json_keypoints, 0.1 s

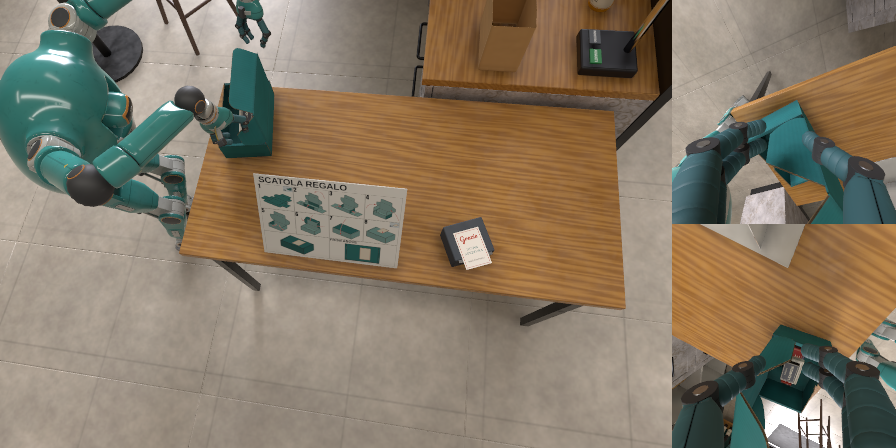R 535 -169 239, 19 16 -97, -95 -22 -23, 39, tips 0 -29 145, 12 27 147, -12 27 147. L 604 183 214, -10 -19 -98, 78 -62 5, 38, tips 0 28 146, 12 -27 146, -12 -27 147. Base. Camera 848 -891 1364, -4 34 -94, 99 -11 -8
{"right": {"points": [511.4, -188.4, 355.4, 562.6, -162.8, 245.9, 506.9, -175.5, 232.6], "thumb": [0.0, -28.7, 145.0], "index": [11.5, 26.6, 147.2], "middle": [-11.5, 27.5, 147.2]}, "left": {"points": [615.7, 206.2, 330.8, 626.9, 165.0, 214.9, 581.4, 201.1, 212.2], "thumb": [0.0, 28.4, 145.6], "index": [11.5, -27.2, 146.4], "middle": [-11.5, -26.5, 146.8]}, "base": [0.0, 0.0, 0.000]}

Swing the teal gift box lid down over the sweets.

{"right": {"points": [562.6, -194.5, 337.1, 591.3, -162.4, 221.4, 536.4, -182.3, 217.1], "thumb": [0.0, -28.5, 144.9], "index": [11.5, 26.7, 147.1], "middle": [-11.5, 27.5, 147.1]}, "left": {"points": [615.9, 206.2, 330.6, 627.1, 164.9, 214.7, 581.4, 201.1, 212.1], "thumb": [0.0, 28.6, 145.6], "index": [11.5, -26.5, 146.5], "middle": [-11.5, -26.9, 146.9]}, "base": [-0.1, -0.1, 0.000]}
